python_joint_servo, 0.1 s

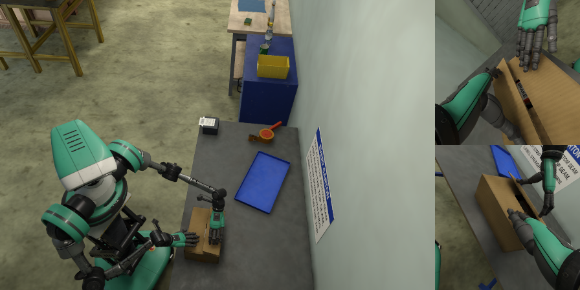R joints 33 21 -53 109 32 -74 10, 405 46 883, -2 -3 -100, 64 77 -3, 31, tips 55 104 74, 27 144 96, 4 155 100, -17 144 98, -40 121 88. L joints 39 27 -19 78 66 -85 -57, 540 194 906, 1 0 -100, -32 95 0, 96, tips 19 37 106, 24 -131 106, 4 -130 108, -13 -131 104, -31 -125 83. Torso joints 313. Base. Camera 825 -469 2457, -26 60 -76, 90 43 3
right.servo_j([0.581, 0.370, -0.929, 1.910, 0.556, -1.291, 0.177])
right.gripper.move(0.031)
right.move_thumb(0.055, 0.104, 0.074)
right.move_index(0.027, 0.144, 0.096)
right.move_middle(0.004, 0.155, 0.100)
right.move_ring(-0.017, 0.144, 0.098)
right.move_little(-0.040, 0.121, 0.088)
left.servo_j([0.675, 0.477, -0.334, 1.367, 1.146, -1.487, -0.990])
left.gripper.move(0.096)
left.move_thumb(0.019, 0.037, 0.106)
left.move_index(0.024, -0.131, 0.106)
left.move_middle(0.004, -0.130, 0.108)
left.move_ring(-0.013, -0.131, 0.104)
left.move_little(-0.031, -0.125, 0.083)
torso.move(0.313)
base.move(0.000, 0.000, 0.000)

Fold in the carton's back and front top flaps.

right.servo_j([0.608, 0.339, -0.942, 1.849, 0.578, -1.348, 0.174])
right.gripper.move(0.015)
right.move_index(0.027, 0.144, 0.095)
right.move_middle(0.003, 0.139, 0.116)
right.move_ring(-0.017, 0.145, 0.097)
right.move_little(-0.040, 0.123, 0.085)
left.servo_j([0.655, 0.470, -0.338, 1.341, 1.143, -1.458, -1.022])
left.move_thumb(0.015, 0.035, 0.108)
left.move_index(0.023, -0.127, 0.109)
left.move_little(-0.031, -0.126, 0.083)
